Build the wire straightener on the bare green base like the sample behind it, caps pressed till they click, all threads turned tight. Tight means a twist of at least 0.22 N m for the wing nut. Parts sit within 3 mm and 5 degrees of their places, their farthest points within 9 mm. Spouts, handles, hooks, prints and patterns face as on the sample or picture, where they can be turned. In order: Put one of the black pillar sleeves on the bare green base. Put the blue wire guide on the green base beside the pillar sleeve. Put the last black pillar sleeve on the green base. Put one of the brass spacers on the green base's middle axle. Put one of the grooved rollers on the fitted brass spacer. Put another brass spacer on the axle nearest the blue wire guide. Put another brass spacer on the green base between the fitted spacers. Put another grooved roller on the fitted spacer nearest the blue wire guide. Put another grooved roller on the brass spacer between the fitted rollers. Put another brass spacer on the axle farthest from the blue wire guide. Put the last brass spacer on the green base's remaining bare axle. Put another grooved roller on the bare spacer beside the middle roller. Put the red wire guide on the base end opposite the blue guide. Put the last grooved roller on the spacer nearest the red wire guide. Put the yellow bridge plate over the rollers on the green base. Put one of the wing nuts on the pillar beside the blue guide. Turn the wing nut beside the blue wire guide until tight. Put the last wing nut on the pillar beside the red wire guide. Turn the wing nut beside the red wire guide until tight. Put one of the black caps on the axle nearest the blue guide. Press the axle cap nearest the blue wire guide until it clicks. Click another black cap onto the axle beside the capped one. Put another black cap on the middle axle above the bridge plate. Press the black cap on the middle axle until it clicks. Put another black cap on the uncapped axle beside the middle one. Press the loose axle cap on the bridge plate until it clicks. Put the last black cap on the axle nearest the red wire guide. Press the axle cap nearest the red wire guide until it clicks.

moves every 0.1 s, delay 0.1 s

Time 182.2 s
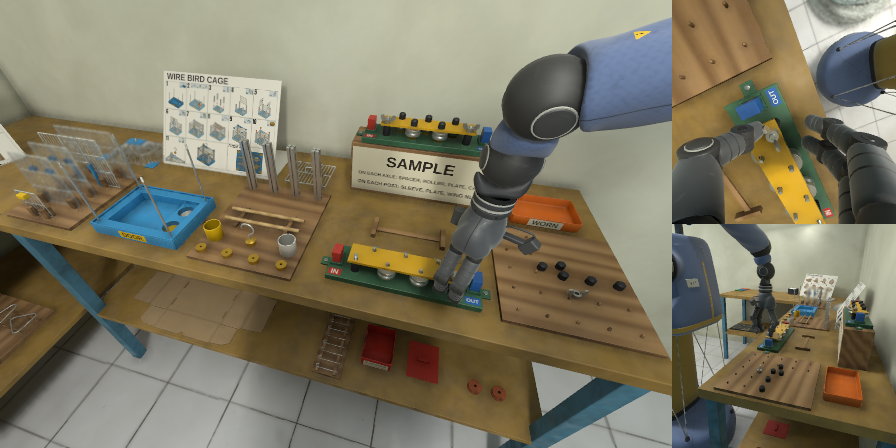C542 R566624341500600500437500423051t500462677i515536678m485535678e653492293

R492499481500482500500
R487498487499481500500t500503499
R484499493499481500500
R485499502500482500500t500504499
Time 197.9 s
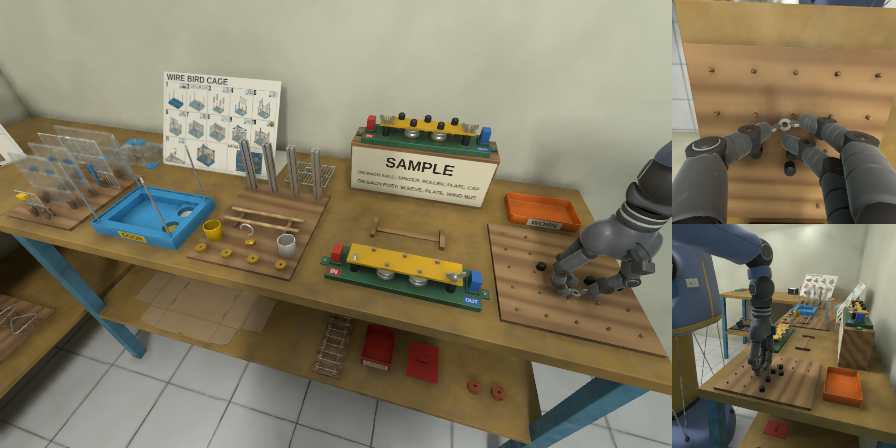C542 R632633346500600500405500531022t500473676i515529678m485507676e684512258

R495469500e496485494
R490457500i500491498e493480495
R479454503e489478502
R463458505e484477513
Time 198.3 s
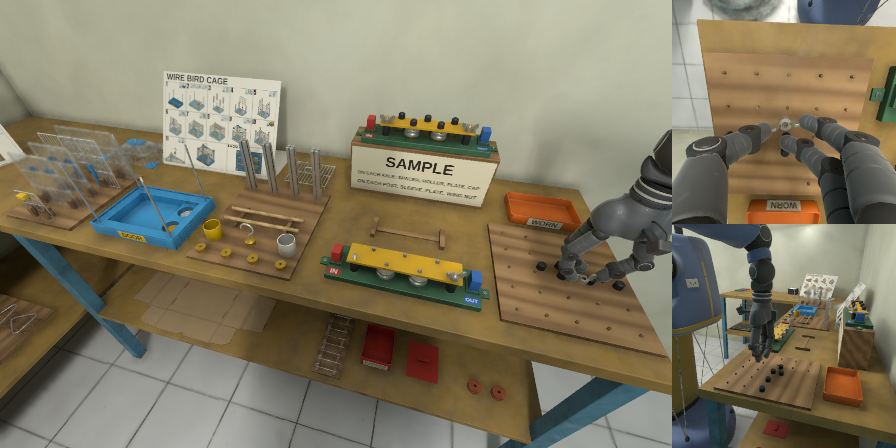C542 R627617347500600501405500531022t500473676i515529678m485505676e680503256

R450470507499499499500e480480525
R441482509e478484533
R438493510e477489538
R438497509e476492538
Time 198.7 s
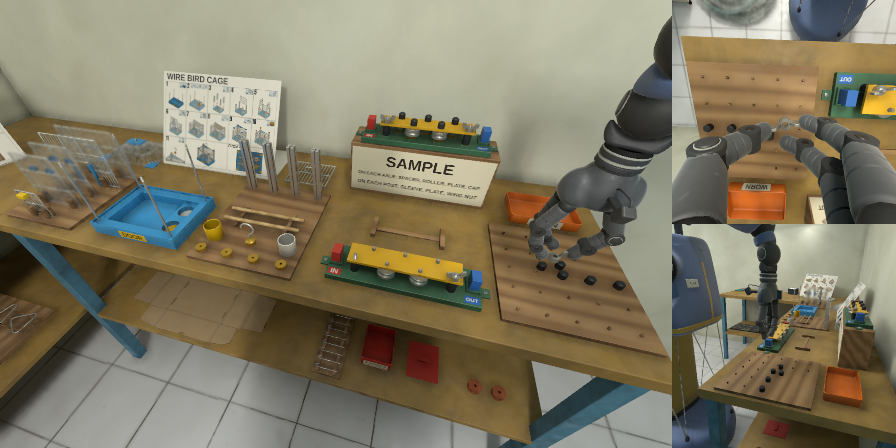C542 R601609351501600500405501530022t500473676i515529679m485505676e670495270

R437499508500499501500e474493539
R437499508e471495539
R437499509e469496539
R437499509e467497539
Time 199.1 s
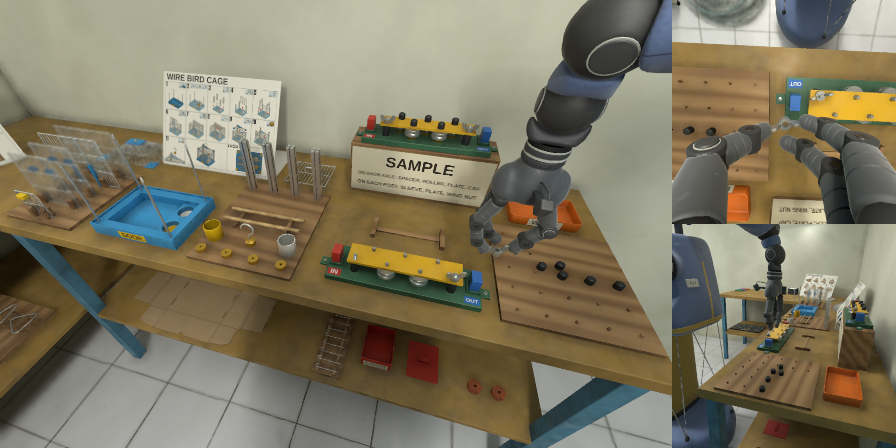C542 R575609355501600500404501529022t500473676i515529679m485505676e656491287

R437499510e465497539
R437499509e463498538
R438499509500499501500e461500536
R438499509e459500534
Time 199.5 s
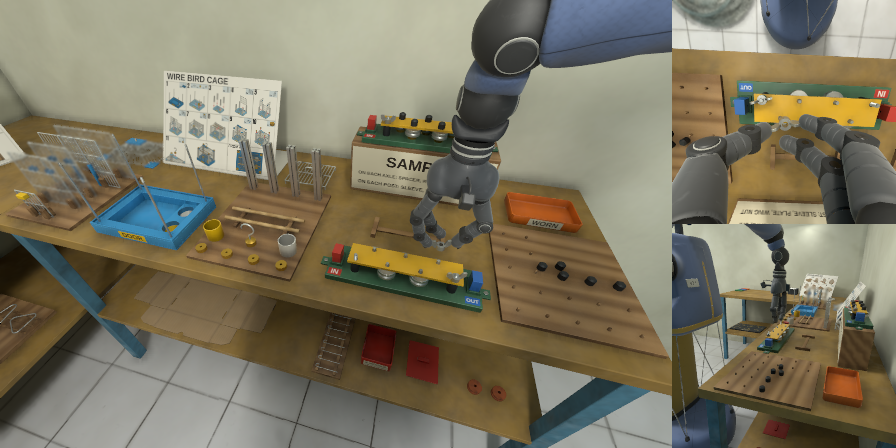C542 R549609359501600500404501528022t500473676i515529679m485505676e639488304

R437500509e457502534
R437501509e455503533
R442505508e458506530
R451510507e464509526
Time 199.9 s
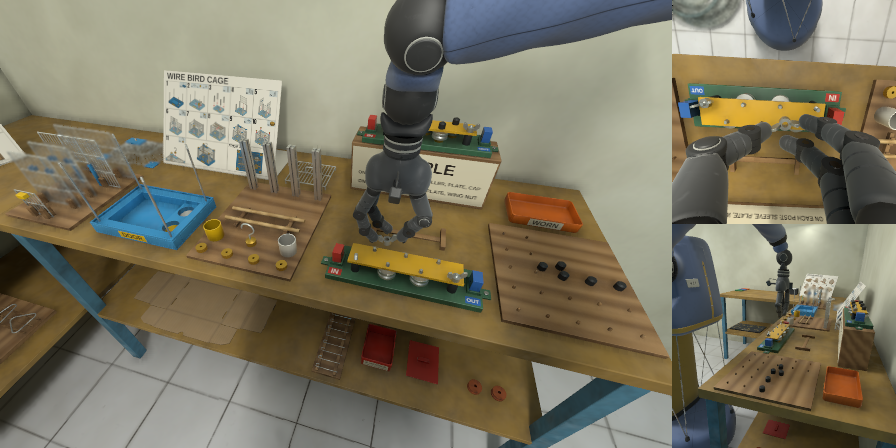C542 R524611363501600500404501528022t500473676i515529679m485505676e619489318

R466514505
R484517501
R496514500
R500508499
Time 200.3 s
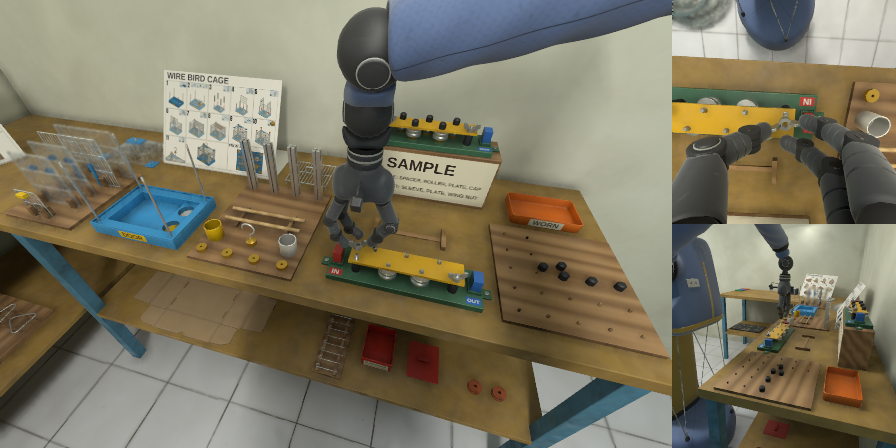C542 R518617364500600500404500528021t500473676i515529679m485505676e612493324

R499503499
hold
hold
hold
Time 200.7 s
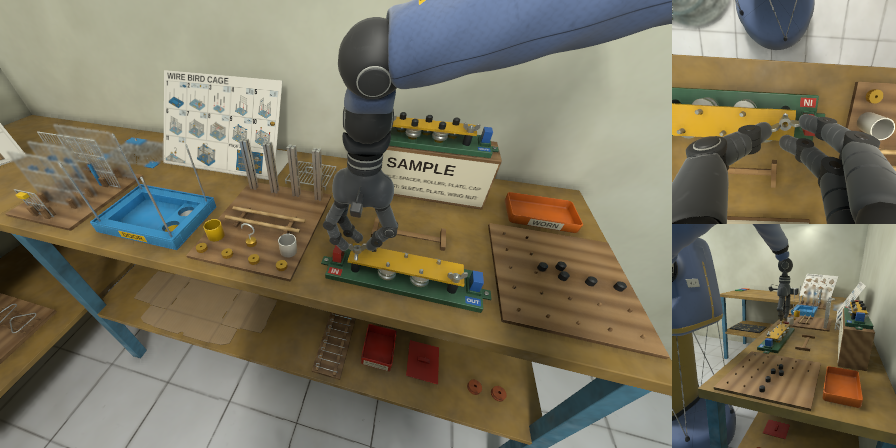C542 R518618364500600500404500528021t500473676i515529679m485505676e612494325

hold
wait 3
R499500499
R498501497
R498503497
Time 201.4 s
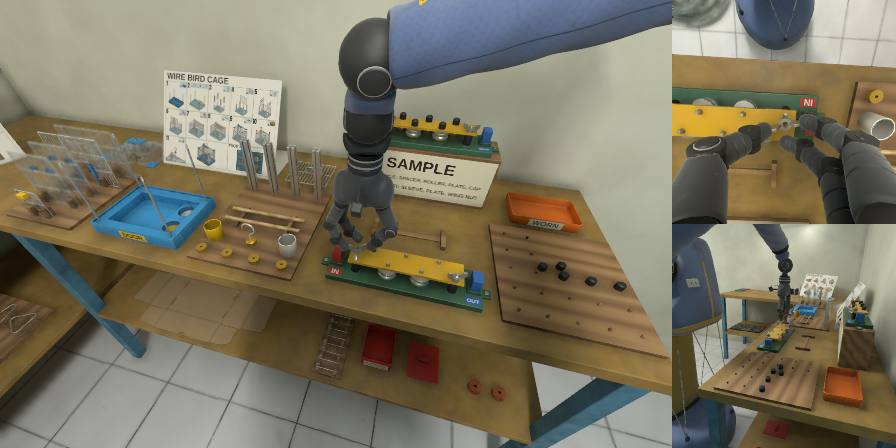C542 R518618364500600500404500528021t500473676i515529679m485505676e612494325

R498504498
R499504499
R499504499
R499504499
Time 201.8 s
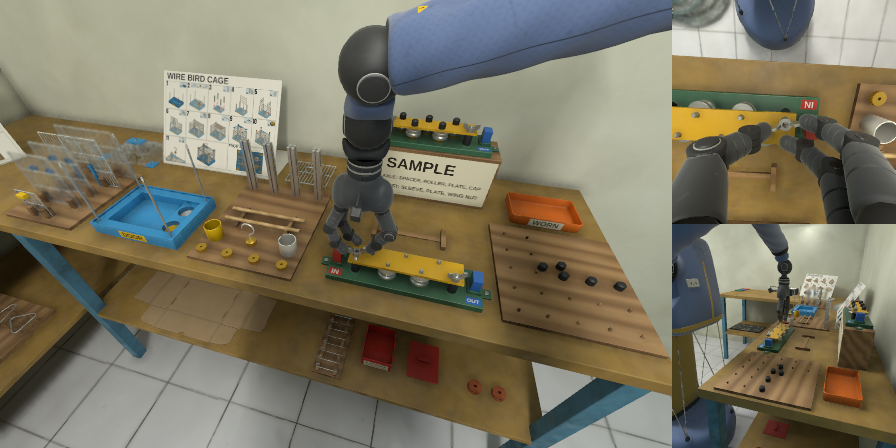C542 R517621363500600500404500528021t500473676i515529679m485505676e612496326

R499505499
R499505499
R499504499
R499503499
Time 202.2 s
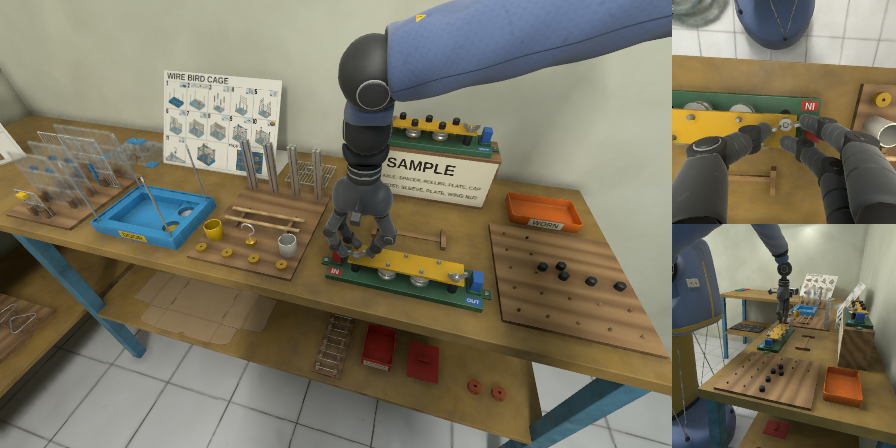C542 R517623363500600500404500528021t500473676i515529679m485505676e612497326

hold
hold
hold
R499501499500508500500e501503501
R500501499500518500500
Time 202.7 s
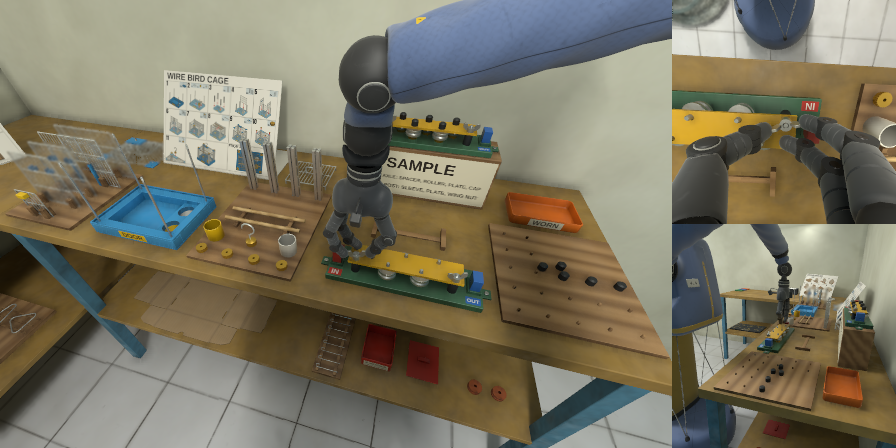C542 R517623363500600500404500529021t500473676i515529678m485505676e612498327

R500500498500528500500
R500501498500534499500e504510503
R500501498500537499500
R500500497500537499500
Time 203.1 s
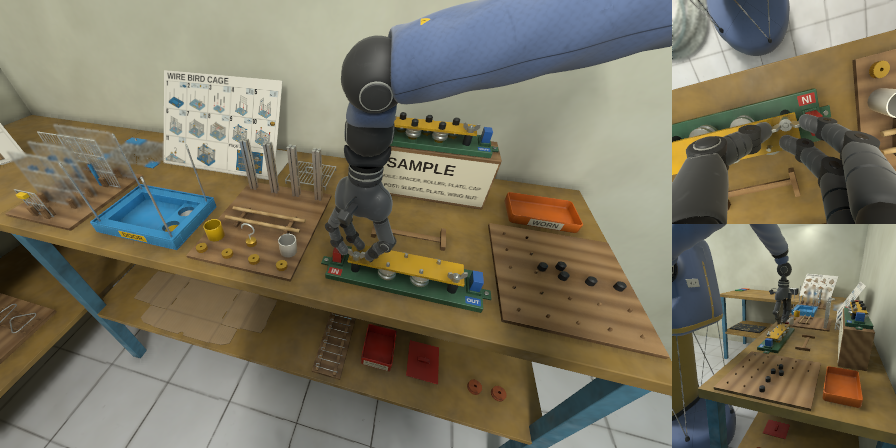C542 R518623363500600500429500571021t500473676i515529678m485505676e614501327

R500500497500532500500e505508502
R499501498499524500500
R499500499500514500500
hold
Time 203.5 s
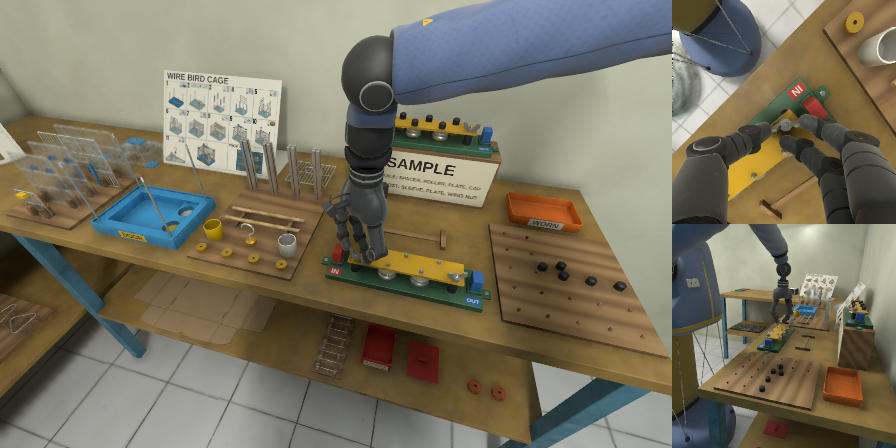C542 R518623362500600500457500590021t500473676i515529678m485505676e615503328

R499500499
hold
R499499500
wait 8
Rt500503499i500496499
R499500499t500499500i500501500
Rt500498500i500502500m500502500
Rt500497500i500503500m500504500
Rt500496500i500503500m500505500
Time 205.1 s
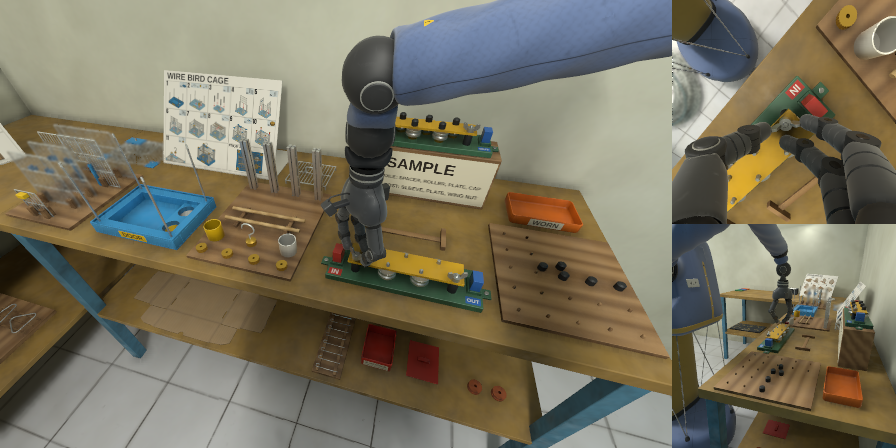C542 R518623362500600501459499591024t500471676i515531679m485505676e616503328

Rt500492500i500508500m500515501
Rt500492500m500526502
Rt500496501i500503500m500523502
Rt500499500i500499499m500516501
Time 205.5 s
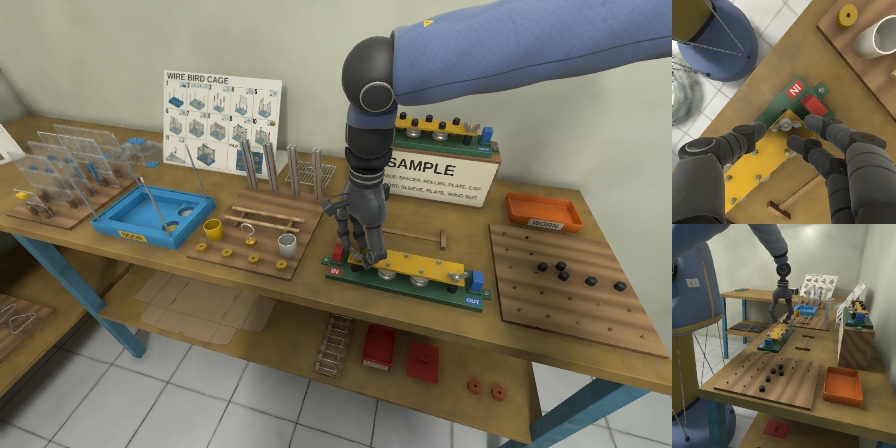C542 R518623362500600500459499591046t500463676i515538679m485524677e615503328

hold
hold
Ri500499500
R500500504500495500500
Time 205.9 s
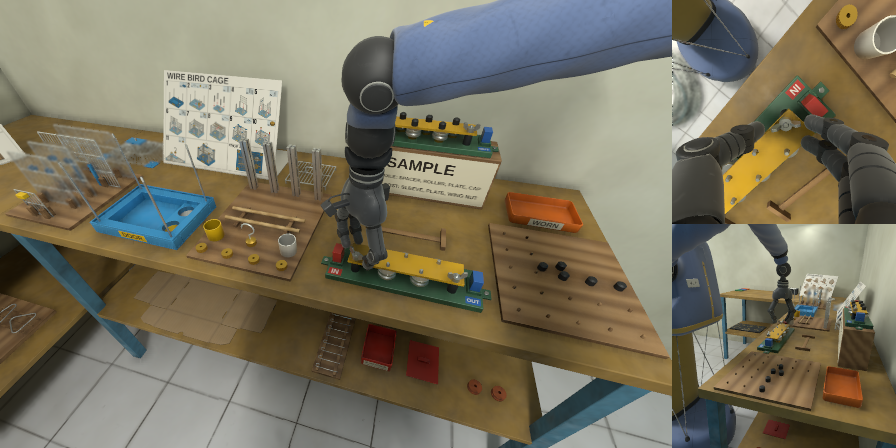C542 R518623362500600500459499591050t500463676i515536678m485535678e615503328

R503502511500488500500
R500502516500483500500
R494501517500481499500
R490500508500481499500
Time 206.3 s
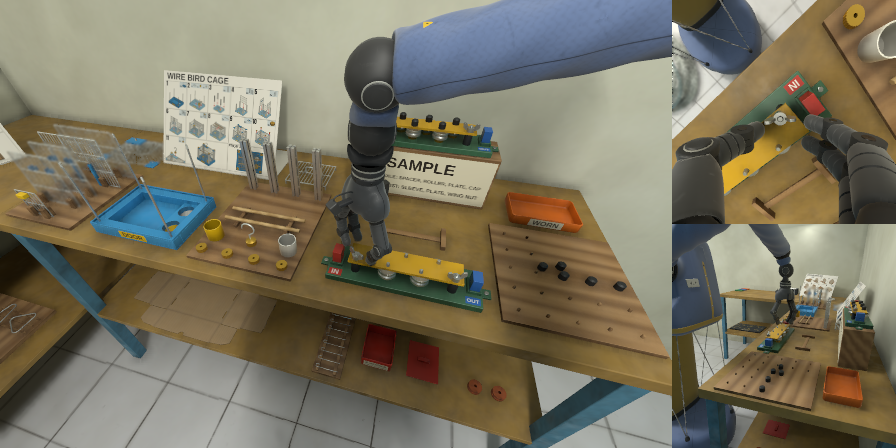C542 R518624368500600500440500580050t500463676i515535678m485535678e613503329

R489499496500481500500e491494501
R489498486501481500500
R486498480501482500500
R482499481500482500500
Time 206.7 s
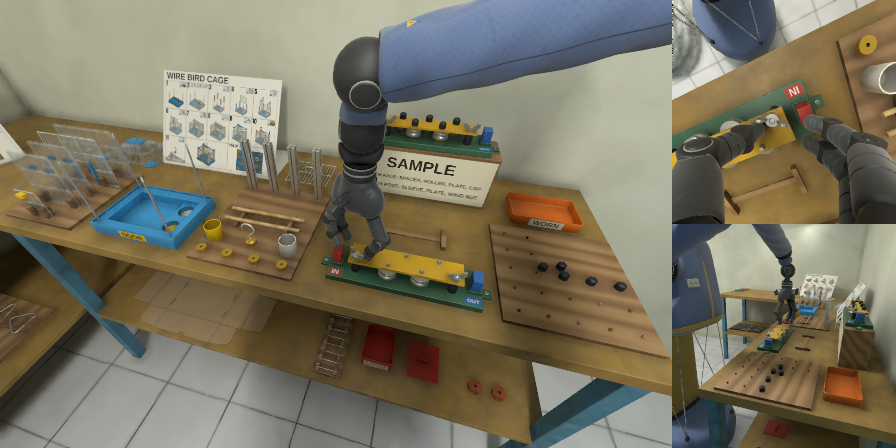C542 R514624364500600501420500561050t500463676i515535678m485535678e609500329

R478500485499481500500
R476500493500481500500e481496505
R477499500500482500500t500501500e480495505
R482499507500482500500t500502500e484496504
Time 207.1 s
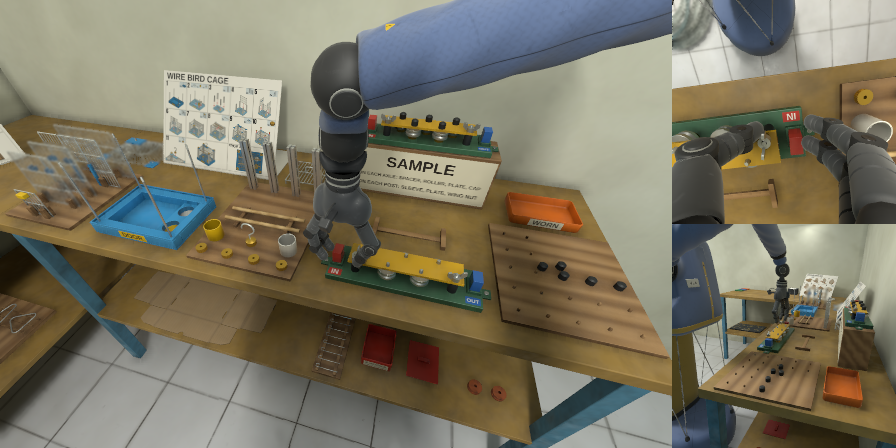C542 R505624361500600500407500536052t500461677i515535678m485535678e601498331

R488499511500482500500t500503500
R496500513500481500500t500504500
R504499514500481501500
R511499510500482501500
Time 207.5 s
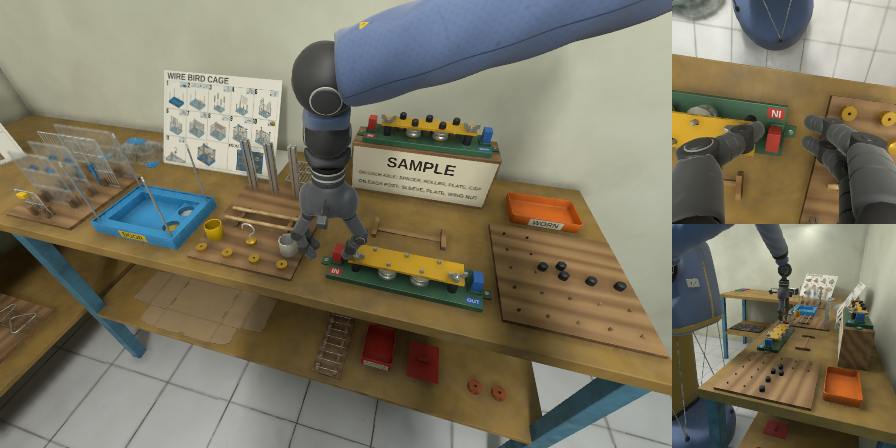C542 R502624365500600500401500513048t500464677i515535678m485535678e598497332

R517499505500484500500
R519500499501489500500t500497500e514495492
R519499493
R516499487t500496500
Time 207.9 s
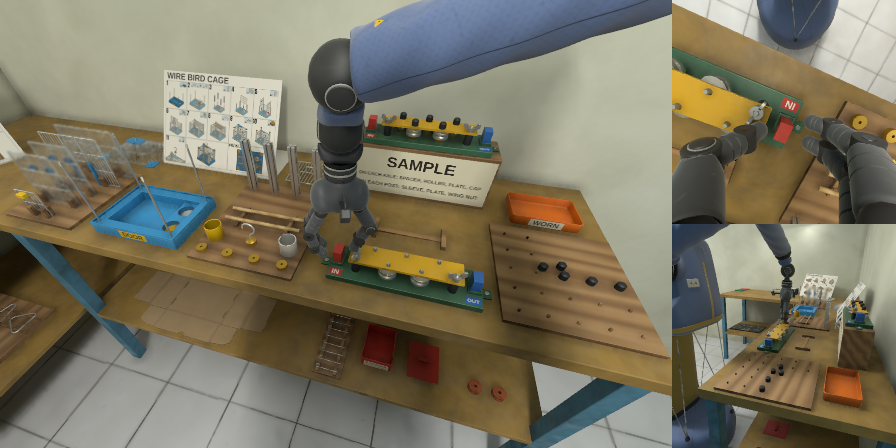C542 R510624366500600500400500493047t500466676i515535678m485535678e603494328

R511499483t500496501
R503500480
R495499480t500497501
R487499483t500499500
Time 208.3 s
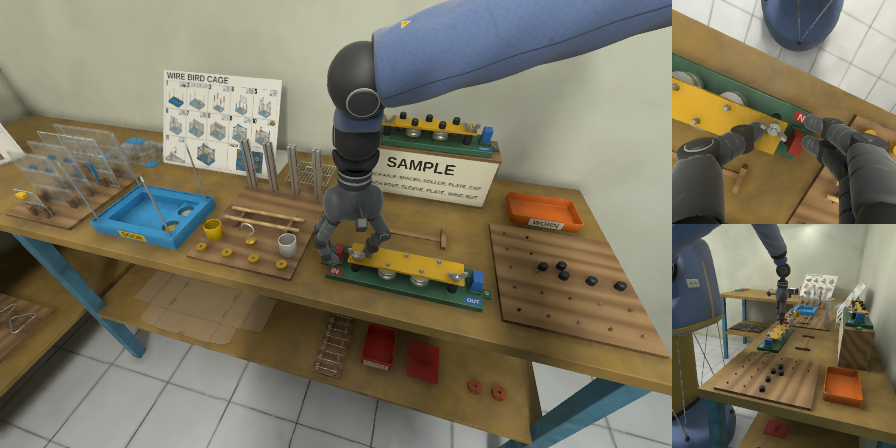C542 R513624359499600500400499493051t500461677i515535678m485535678e607494327

R482499488
R479500495t500502499e483500507
R479500502t500504499
R482499509
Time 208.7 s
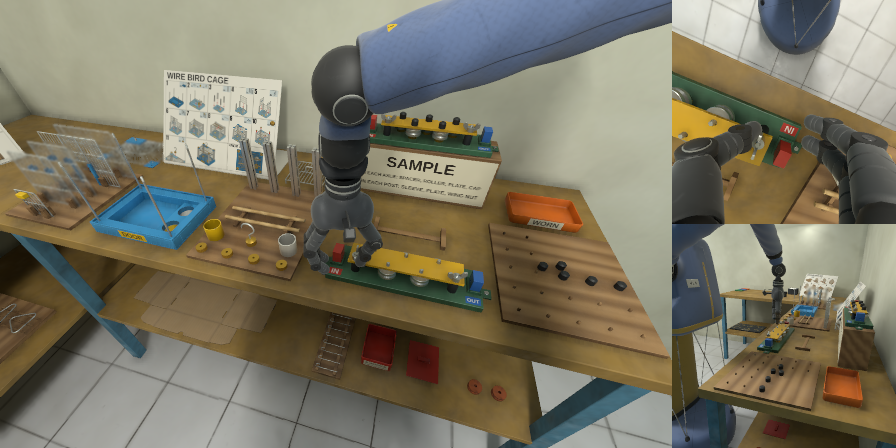C542 R506624356500600500400500493054t500459677i515535678m485535678e600494329

R487499515t500505499
R494499519t500505499
R502499520t500503500
R509499517
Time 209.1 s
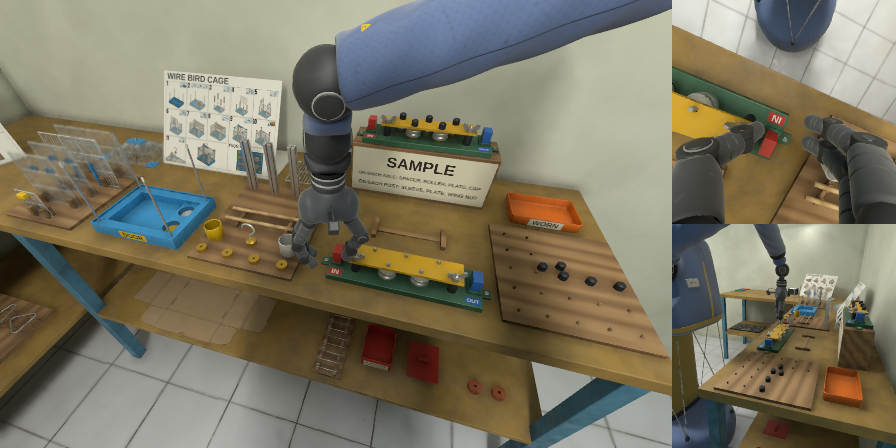C542 R502624362500600500400500493048t500465676i515535678m485535678e597495331

R515499513e509500497
R518499506t500497501e513499495
R519499498t500496501e517499493
R517500490t500495501
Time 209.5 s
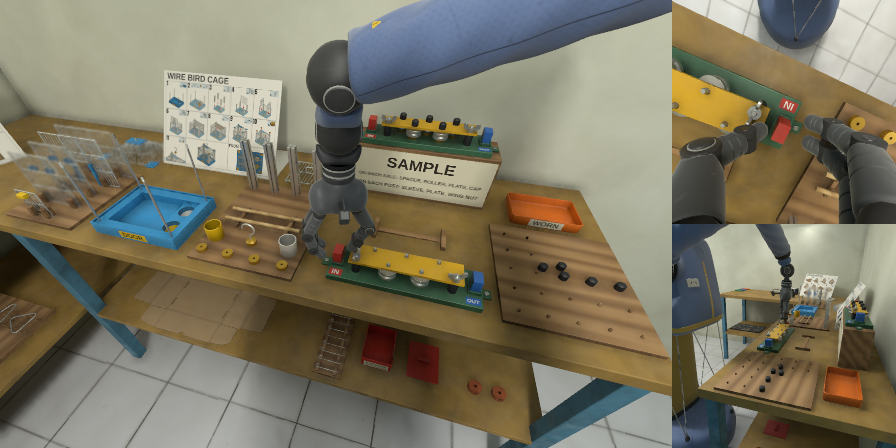C542 R508624367500600500400500493046t500467676i515535678m485535678e602494329

R513499484
R505499481t500496500
R498499479t500497500
R490499481
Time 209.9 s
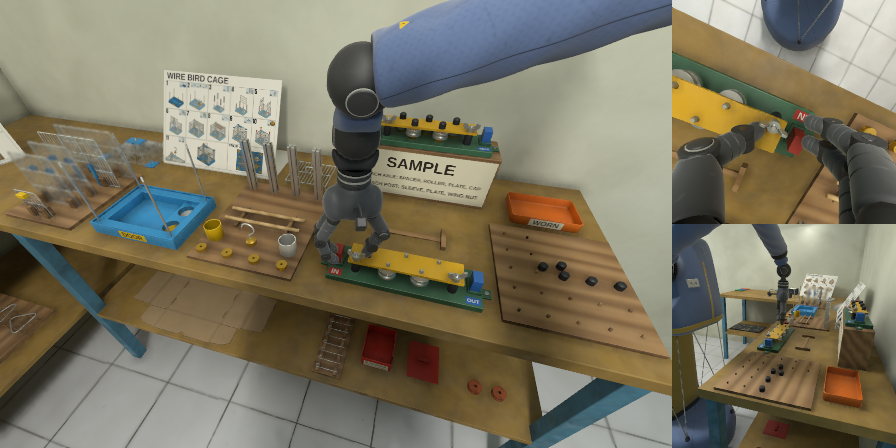C542 R513624360499600500400499493051t500462677i515535678m485535678e607494327

R484499486
R480500493t500502500
R479500500t500503500e482501507
R481499507t500504500
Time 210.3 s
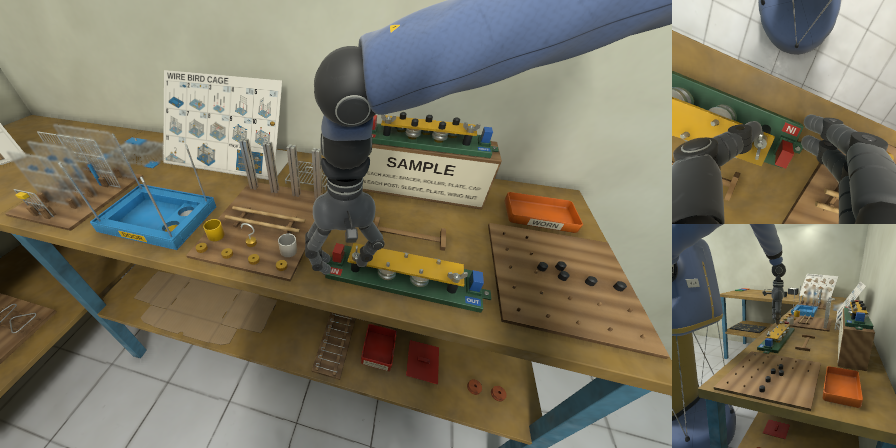C542 R507624356500600500400500493054t500459677i515535678m485535678e601494329

R484499513t500505499
R491499518t500505499
R499499521
R506499518
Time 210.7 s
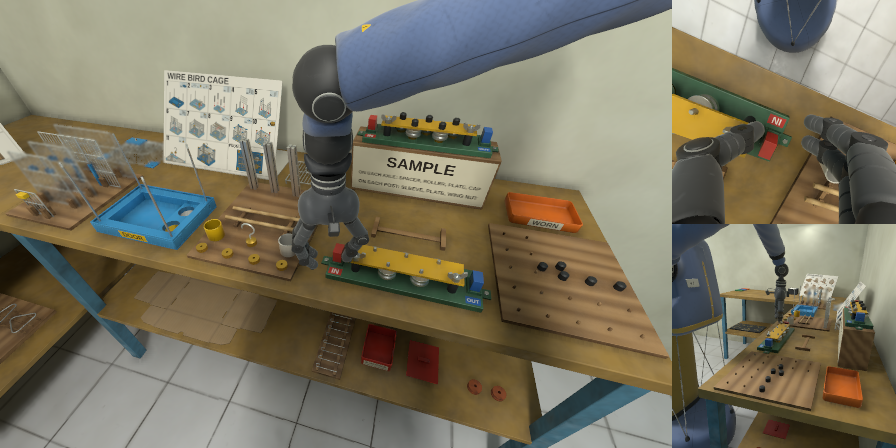C542 R502624362500600500400500494049t500464676i515535678m485535678e597495331

R512500514
R517499508e511500496
R519499502t500497501e516497493
R518499493t500496501
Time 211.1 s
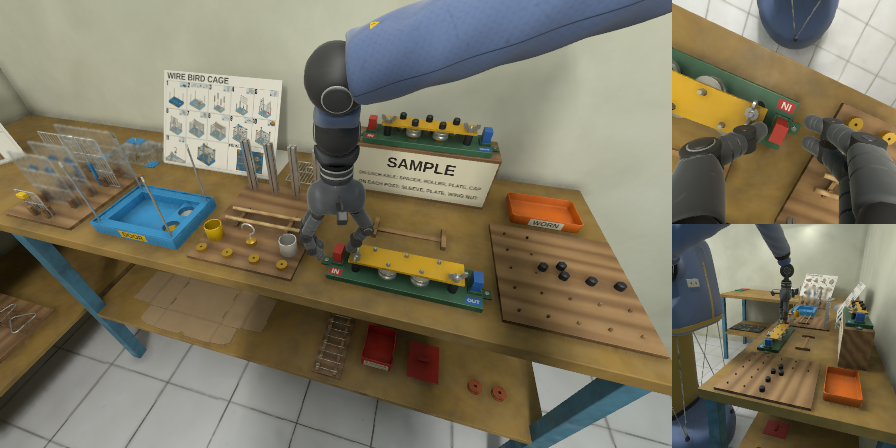C542 R509624367500600500400500493046t500467676i515535678m485535678e602494329

R515499486t500495501
R508499482
R501499479t500496500
R493499480t500498500
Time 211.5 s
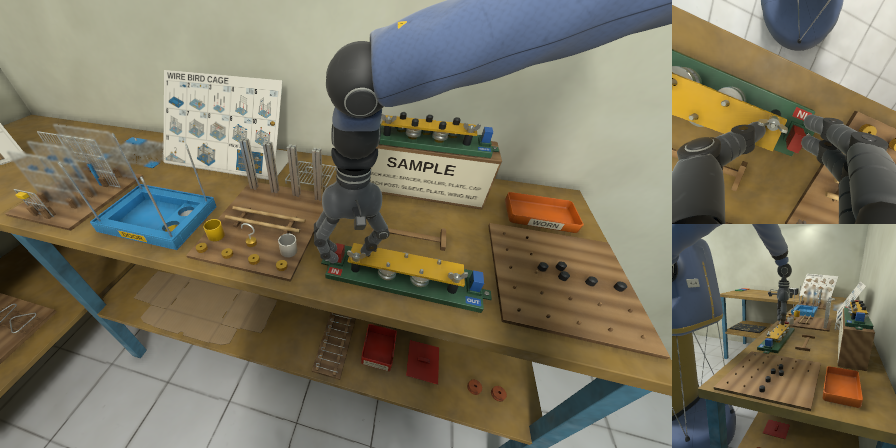C542 R513624361499600500400499493050t500462677i515535678m485535678e607494327

R486499484
R481500490
R479500496t500502500e483501507
R480500504t500503500e482501507
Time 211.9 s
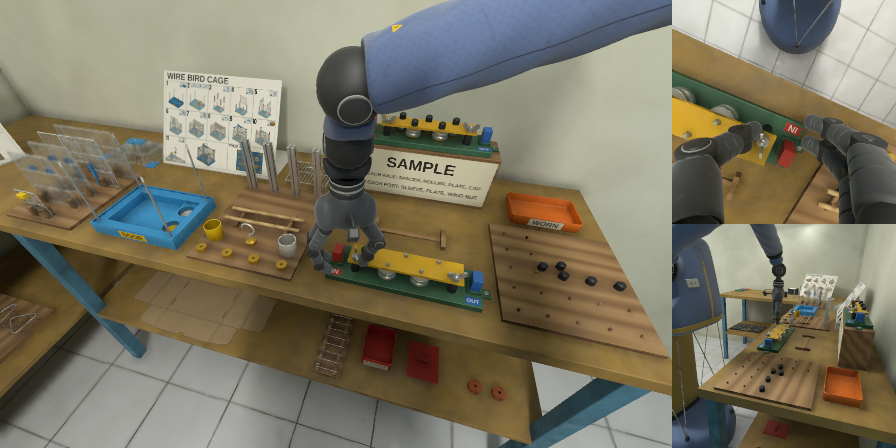C542 R506625356500600500400500493054t500459677i515535678m485535678e602494329

R483499511t500504500
R488499516t500506499
R495499520
R503499520
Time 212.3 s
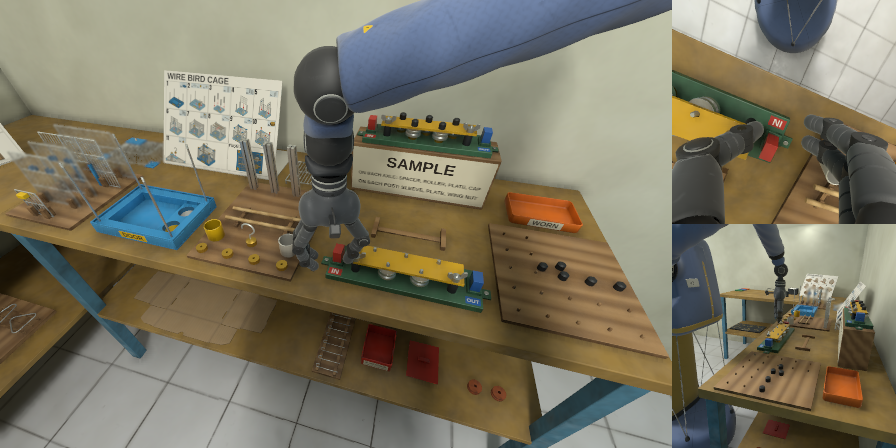C542 R502625362500600500400500494048t500464676i515535678m485535678e597495331

R510499517
R516499511
R519499504t500497501e515499494
R517499497t500496501e514497493
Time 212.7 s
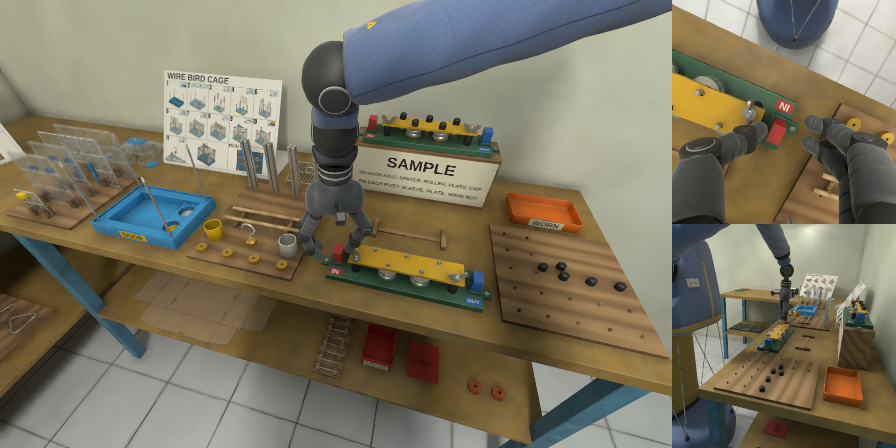C542 R508624367500600500400500493046t500467676i515535678m485535678e601495329

R512499491t500495501
R507499491
Rt500496501
hold
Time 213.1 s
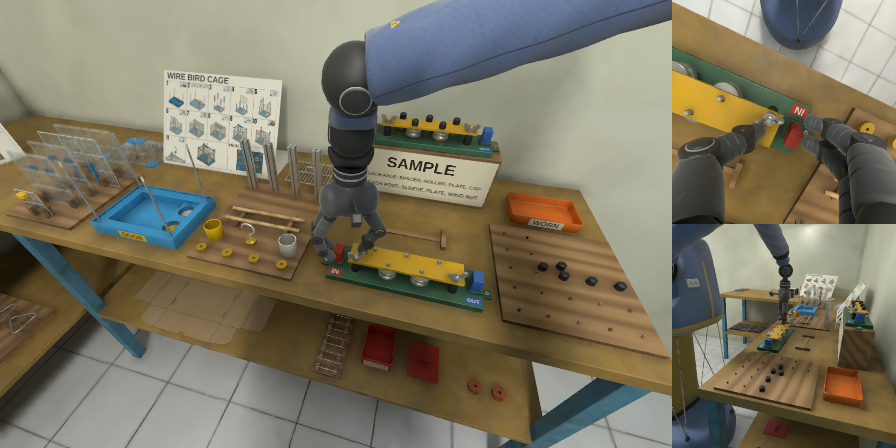C542 R512624364499600500400499493049t500463677i515535678m485535678e605494328

hold
R499499498t500498500
R500499496
R500499494
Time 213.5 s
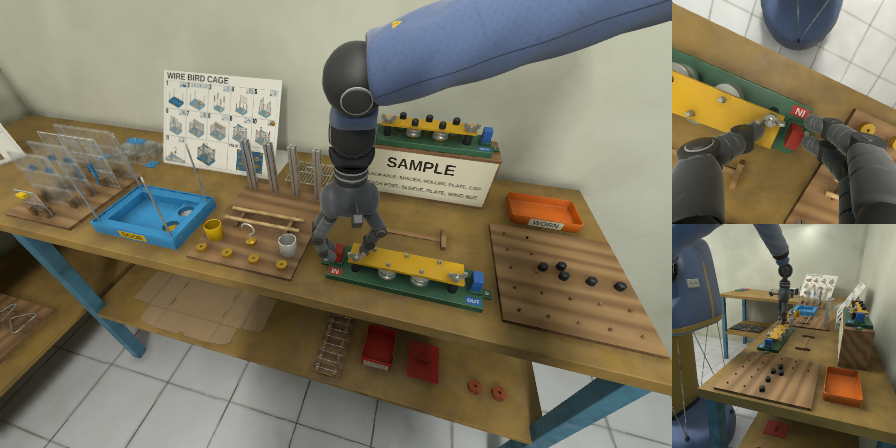C542 R512624364500600500400500493051t500462677i515535678m485535678e605494327

R500499494
R500499494
R500499493
R500499493t500501500
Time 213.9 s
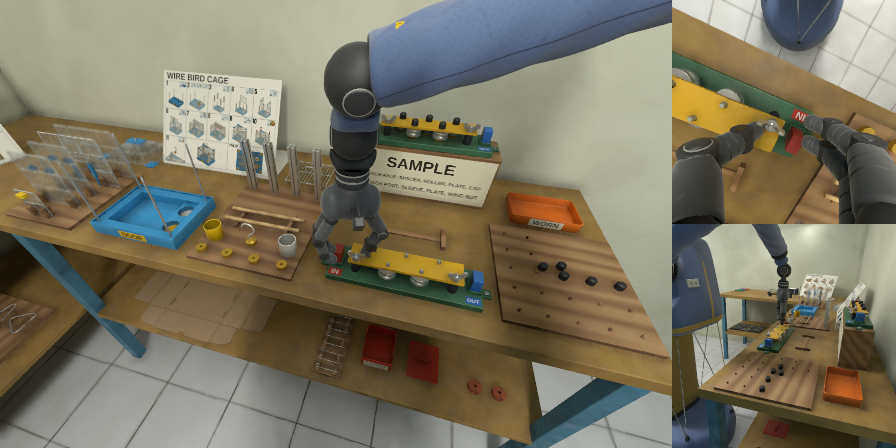C542 R512624362500600500400500493052t500461677i515535678m485535678e606494327

R499499493t500501500
R498499492
R497499492t500502500
R499499500500500500500
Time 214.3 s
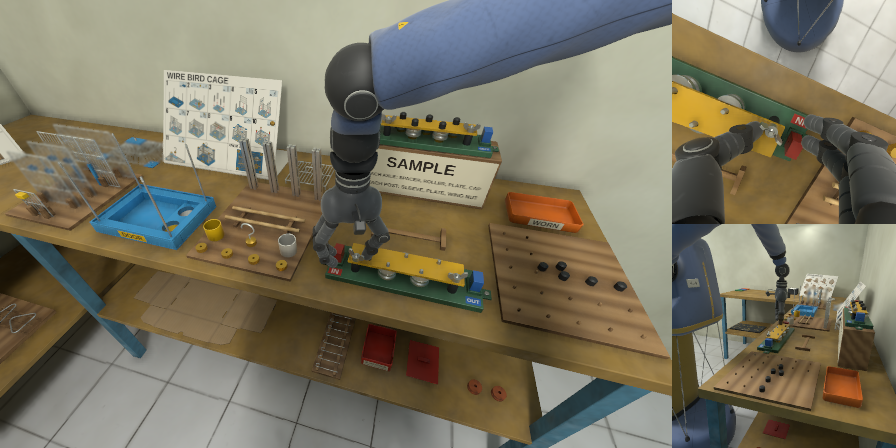C542 R512624359500600500400500493053t500460677i515535678m485535678e606493327

R500499502t500504499
Rt500505499
hold
hold
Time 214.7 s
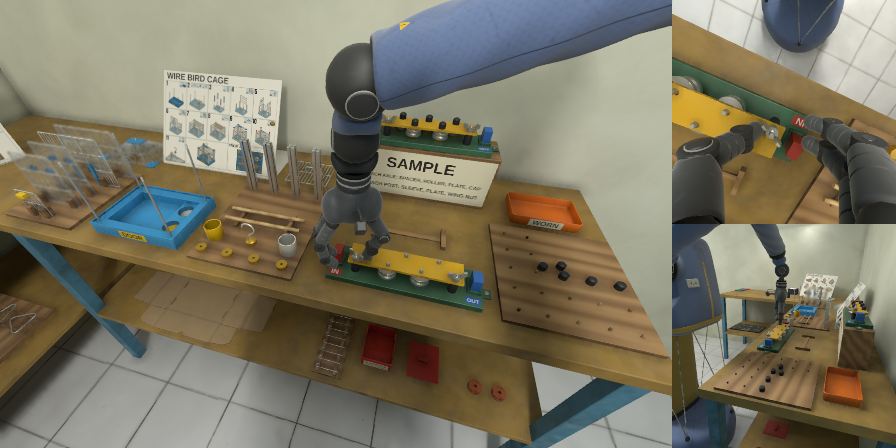C542 R513624360500600500400500492050t500462677i515535678m485535678e607494327

hold
R497499498499501500500t500503499
R495499496
R493499496
R492499495t500505499
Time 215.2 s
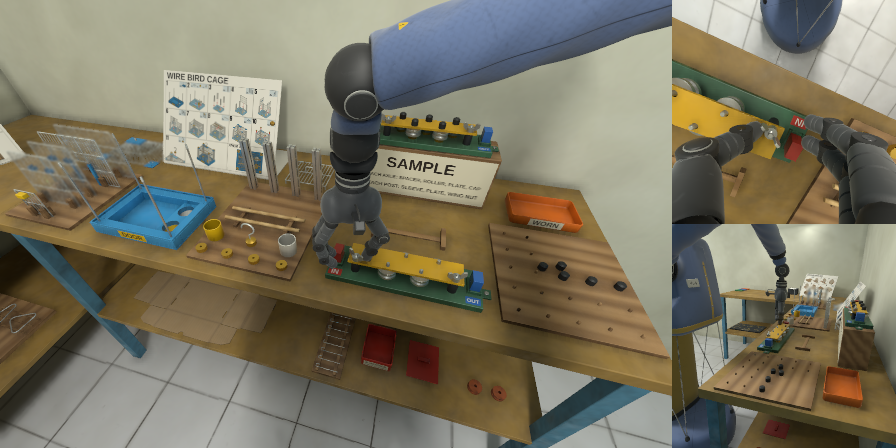C542 R511624359500600500400499493053t500460677i515535678m485535678e606494327

R491499494
R491499494t500508499
R490499494t500510499
R490500494t500512498
